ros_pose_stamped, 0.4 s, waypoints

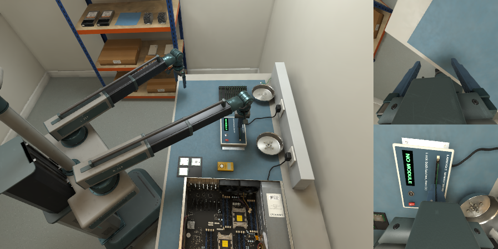R 816 -353 874, 0 0 -100, 70 -71 0, 2. L 794 170 874, 0 0 -100, 0 -100 0, 80. Camera 161 -771 1984, 32 48 -82, 75 -65 -8
right_pose: {position: {x: 0.8160, y: -0.3525, z: 0.8735}, orientation: {x: 0.925, y: 0.381, z: 0.001, w: 0.001}}
right_gripper: {position: 0.0022}
left_pose: {position: {x: 0.7935, y: 0.1697, z: 0.8737}, orientation: {x: -1.000, y: 0.000, z: 0.001, w: 0.000}}
left_gripper: {position: 0.0800}

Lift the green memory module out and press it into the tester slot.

right_pose: {position: {x: 0.8155, y: -0.3523, z: 0.8662}, orientation: {x: 0.925, y: 0.381, z: 0.001, w: 0.001}}
right_gripper: {position: 0.0003}
left_pose: {position: {x: 0.7937, y: 0.1698, z: 0.8666}, orientation: {x: -1.000, y: 0.000, z: 0.001, w: 0.000}}
